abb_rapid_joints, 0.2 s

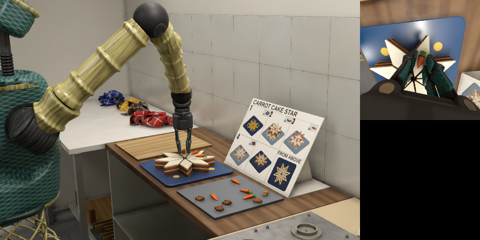R joints 137 20 30 111 -50 -47 -14, 691 -122 75, 0 0 -100, 89 -45 0, 23. Torso joints 591. Base. Camera -271 -1744 677, 49 84 -25, 86 -51 -4
MoveAbsJ [136.8,20.0,29.6,110.8,-49.6,-46.8,-13.7], vmax, fine, tool0;
g_MoveTo 22.7;
Set_torso [591.0];
Set_base [0.0,0.0,0.0];

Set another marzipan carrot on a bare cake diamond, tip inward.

MoveAbsJ [138.7,22.4,29.3,111.7,-49.7,-48.5,-15.4], vmax, fine, tool0;
Set_torso [588.9];
Set_base [0.1,0.0,0.0];
